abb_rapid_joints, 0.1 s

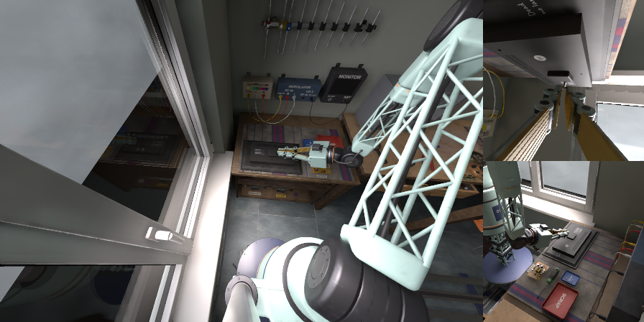R joints 27 64 127 87 63 -12, 621 33 120, 30 85 -43, -94 34 2, 7. Torso joints 211. Camera 49 216 882, 54 5 -84, 9 -100 0
MoveAbsJ [27.5,64.4,127.4,87.5,63.5,-11.7], vmax, fine, tool0;
g_MoveTo 7.5;
Set_torso [210.9];

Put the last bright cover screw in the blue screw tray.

MoveAbsJ [25.5,59.2,118.0,71.0,54.7,5.1], vmax, fine, tool0;
g_MoveTo 0.0;
